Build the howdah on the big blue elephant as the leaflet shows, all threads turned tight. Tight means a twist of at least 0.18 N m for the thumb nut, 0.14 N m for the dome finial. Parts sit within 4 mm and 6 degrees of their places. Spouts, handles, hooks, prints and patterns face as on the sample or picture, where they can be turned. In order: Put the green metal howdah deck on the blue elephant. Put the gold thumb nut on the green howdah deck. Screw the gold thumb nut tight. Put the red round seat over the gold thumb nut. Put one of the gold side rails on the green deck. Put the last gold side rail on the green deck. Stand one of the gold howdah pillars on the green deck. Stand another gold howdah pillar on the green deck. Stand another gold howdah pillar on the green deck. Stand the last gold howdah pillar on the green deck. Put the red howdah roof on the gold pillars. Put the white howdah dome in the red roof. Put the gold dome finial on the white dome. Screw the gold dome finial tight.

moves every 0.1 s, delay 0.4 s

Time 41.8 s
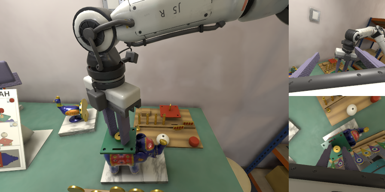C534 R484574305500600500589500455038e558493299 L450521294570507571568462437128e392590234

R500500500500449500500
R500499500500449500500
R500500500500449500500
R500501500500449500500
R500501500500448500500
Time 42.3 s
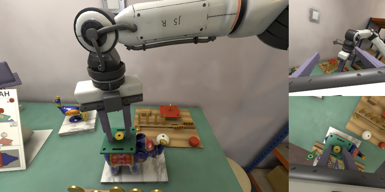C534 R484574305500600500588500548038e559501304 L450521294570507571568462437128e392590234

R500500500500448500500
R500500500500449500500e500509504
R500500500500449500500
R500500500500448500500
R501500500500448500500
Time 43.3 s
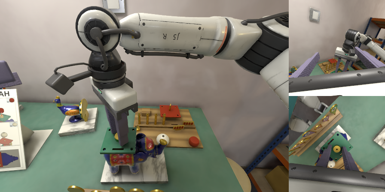C534 R484573305500600500424500565038e559514311 L450521294570507571568462437128e392590234

R500500500500449500500
R500500500500448500500
R500500500500448500500
R500500500500449500500e498507502
R500500500500452500500
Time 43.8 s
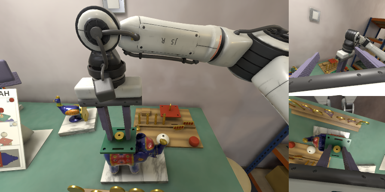C534 R484573305500600500403500474038e558519312 L450521294570507571568462437128e392589234

R500500500500470500500
R500501500500489500500
hold
hold
R500500500500501500462
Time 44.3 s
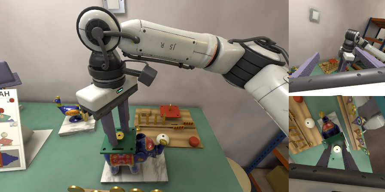C534 R484574305500600500454500411038e557524313 L450521294570507571568462437128e392590234

hold
hold
hold
hold
hold
hold
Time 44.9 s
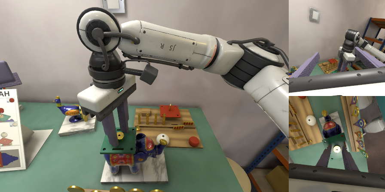C534 R484574305500600500455500410027e557524313 L450521294570507571568462437128e392590234

hold
R500500500501501500500e500495499
R500500500501511500500e503487497
R500500500500523500500e503484496
R500500500500536500500
R500500500500547500500
R500500500500552500500e501489496
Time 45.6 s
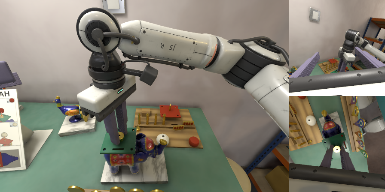C534 R484574305500600500450500414025e558521313 L450521294570507571568462437128e392590234

R500500500500552500500
R500500500500552500500
R500500500500553500500
R500501500500553500500e501488496
R500501500500553500500
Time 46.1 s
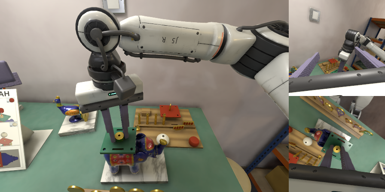C534 R484573305500600500402500480025e559515311 L450521294570507571568462437128e392589234

R500501500500553500500
R500502500500552500500
R500502500500552500500
R500503500500553500500
R500503500500553500500
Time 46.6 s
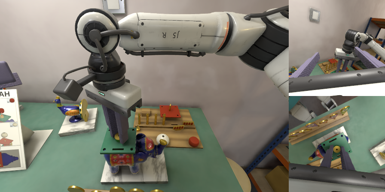C534 R484574305500600500430500571025e559510309 L450521294570507571568462437128e392590234

R500503500500553500500
R500503500500552500500
R500503500500552500500
R500503500500553500500e500487492
R500503500500553500500
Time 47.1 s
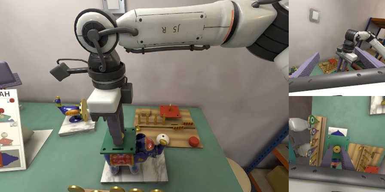C534 R484574305500600500521500598025e559504306 L450521294570507571568462437128e392590234

R500503500500552500500
R500503500500552500500e498485489
R500503500500553500500
R500503500500553500500
R500503500500553500500
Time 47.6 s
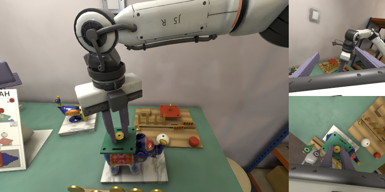C534 R484574305500600500593500536025e559497302 L450521294570507571568462437128e392590234

R500503500500552500500
R500503500500552500500
R500503500500549500500
R500503500500531500500
R500503500500511500500
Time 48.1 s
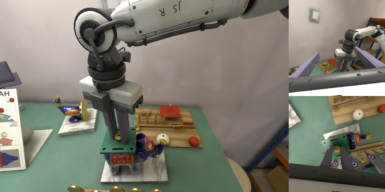C534 R484574305500600500581500442025e557489295 L450521294570507571568462437128e392590234

hold
hold
R500502500500499500513
R500501500
hold
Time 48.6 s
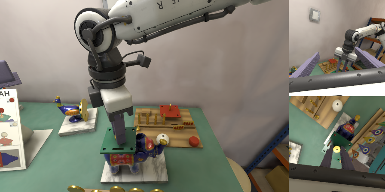C534 R484574305500600500545500411025e555485291 L450521294570507571568462437128e392590234

R500500500500497500500
R500499500500488500500
R500499499500477500500e501503504
R500500500500464500500
R500500500500453500500
R500500500500448500500
R500500500500447500500
R500500500500447500500
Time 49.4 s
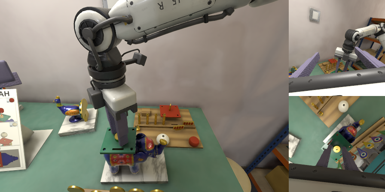C534 R484574305500600500572500431038e556487294 L450521294570507571568462437128e392590234

R500500500500448500500
R500501500500448500500
R500501500500448500500e502512508
R500500500500447500500
R500500500500447500500
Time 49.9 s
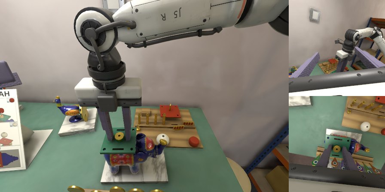C534 R484574305500600500598500522038e559496301 L450521294570507571568462437128e392590234

R500500500500448501500
R500500500500448500500
R500500500500447500500e499511506
R499501500500447500500
R500500500500448500500
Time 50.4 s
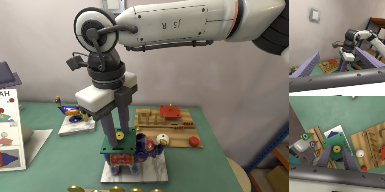C534 R484574305500600500536500593038e560504306 L450521294570507571568462437128e392590234

R500500500500448500500
R500500500500447500500
R501501500500447500500e499509503
R500500500500447500500
R500500500500448500500
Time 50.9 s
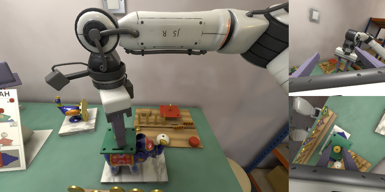C534 R484574305500600500442500581038e559511309 L450521294570507571568462437128e392590234

R500500500500448500500
R500500500500447499500
R500500500500447500500e497506502
R500501500500448500500
R500500500501448500500
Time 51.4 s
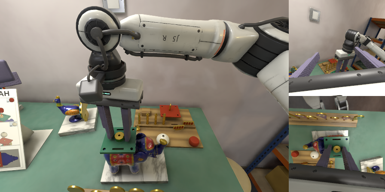C534 R484574305500600500400500496038e559516311 L450521294570507571568462437128e392589234

R500500500501451500500
R500500500500469500500
hold
R500500500500498500500
hold
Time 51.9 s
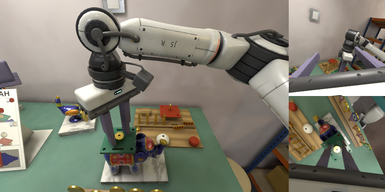C534 R484574305500600500447500415038e558521313 L450521294570507571568462437128e392590234

hold
R500500500500501500462
hold
hold
hold
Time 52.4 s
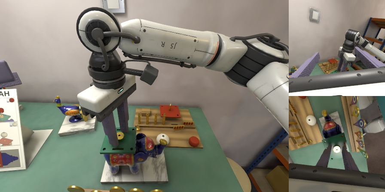C534 R484574305500600500456500410038e558522313 L450521294570507571568462437128e392590234

hold
hold
hold
hold
R500500500500501500500
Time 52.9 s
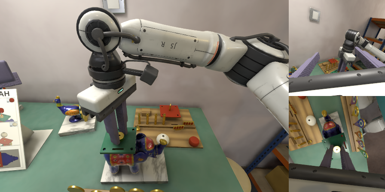C534 R484574305500600500455500411026e558522313 L450521294570507571568462437128e392590234

R500500500500511500500
R500500500500523500500
R500500500500536500500
R500500500500547500500
R500500500500552500500e501489497
R500500500500552500500
R500500500500552500500
R500501500500553500500e501489496
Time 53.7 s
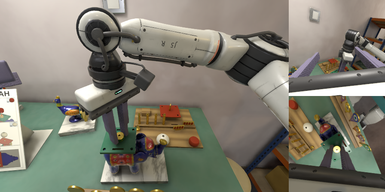C534 R484574305500600500423500436026e558520312 L450521294570507571568462437128e392590234

R500501500500553500500
R500502500500553500500
R500502500500553500500
R500502500500553500500e502488495
R501503500500552500500
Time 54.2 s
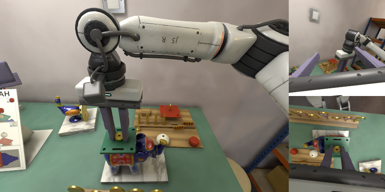C534 R484574305500600500404500529026e559514310 L450521294570507571568462437128e392590234

R501503500500552500500
R501504500500553500500
R501504500500553500500e500487494
R501504500500553500500e500486493
R501504500500553500500e499487493
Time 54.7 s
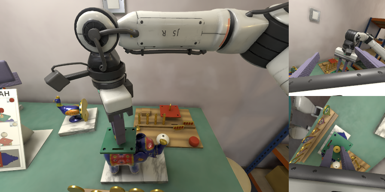C534 R484574305500600500472500596026e559508308 L450521294570507571568462437128e392590234

R501504499500552500500e498488493
R500504499499552499500e497488492
R500504499499552499500
R500504499500553500500
R500504499500553500500
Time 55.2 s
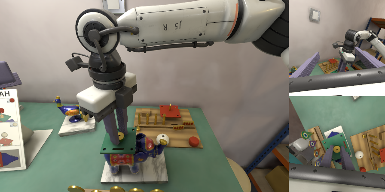C534 R484574305499600501565500576026e560500304 L450521294570507571568462437128e392590234

R500504499499552500500
R500504499499552500500
R500504499500553500500e493483486
R500504499500553500500e492483484
R500504499500549500500e492486486
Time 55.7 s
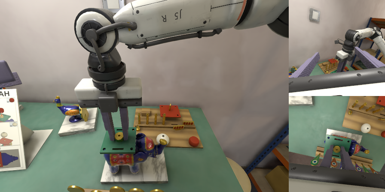C534 R484574305500600500599500487026e558493299 L450521294570507571568462437128e392590234

R500504499500530500500e494492492
R500504499500510500500
hold
hold
R500503499500500500512
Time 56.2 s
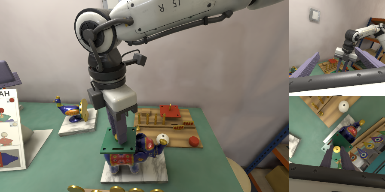C534 R484574305500600500549501413026e556486292 L450521294570507571568462437128e392590234

R500502499
R500501499
R500500499500497500500
R499500500500488500500
R499500500500476500500
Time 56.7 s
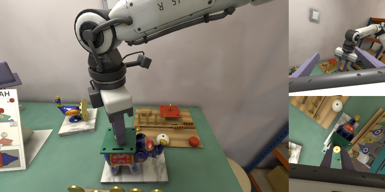C534 R484574305500600500545501411026e556485292 L450521294570507571568462437128e392590234

R500500500500463500500
R501500500500453500500
R500500500500448500500
R500500500500447500500
R500500500500448500500
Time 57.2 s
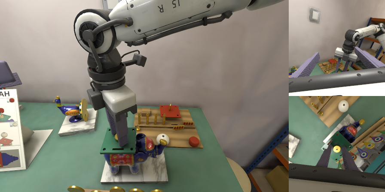C534 R484574305500600500572500431038e557488295 L450521294570507571568462437128e392590234

R500500500500448500500
R500500500500447500500e501512508
R500501500500447500500
R500500500500447500500
R500500500500447500500
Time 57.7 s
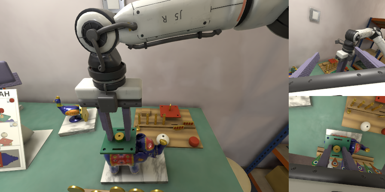C534 R484574305500600500598500521038e559497302 L450521294570507571568462437128e392590234

R500500500500448500500
R500501500500448500500
R500501500500447500500e500510505
R500500500500447500500
R500500500500447500500
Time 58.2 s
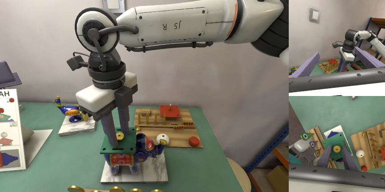C534 R484574305500600500536500593038e559505306 L450521294570507571568462437128e392590234

R500500500500447500500
R500500500500448500500
R500500500500448500500
R500500500500447500500e499508503
R500500500500447500500
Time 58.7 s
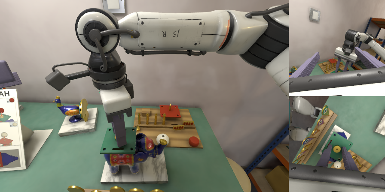C534 R484574305500600500441500581038e559511309 L450521294570507571568462437128e392590234

R500500500500447500500
R500501500500447500500
R500500500500447500500
R500500499500448499500
R500500500501448499500e497505501
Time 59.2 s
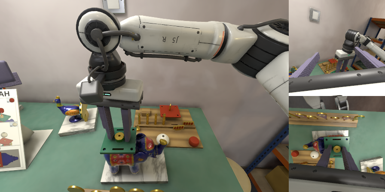C534 R484574305500600500400500495038e559517311 L450521294570507571568462437128e392590234

R500500500500451500500
R500500500500469500500
R500501500500489500500
hold
hold
